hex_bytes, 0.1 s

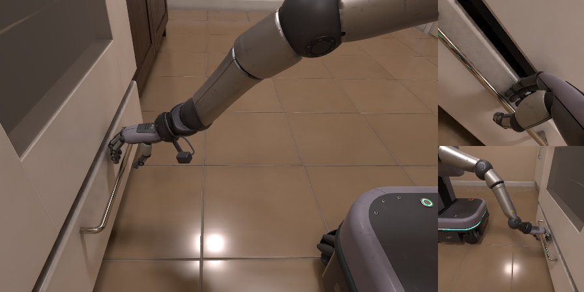R -196 440 486, -42 91 -1, -91 -42 -2, 30, tips 13 18 104, 18 61 105, 3 61 105, -10 61 102. Camera 649, 2 63 78, 100 -3 0

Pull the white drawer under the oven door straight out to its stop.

8027FA816800800800A06800800800800800800800800800800800800
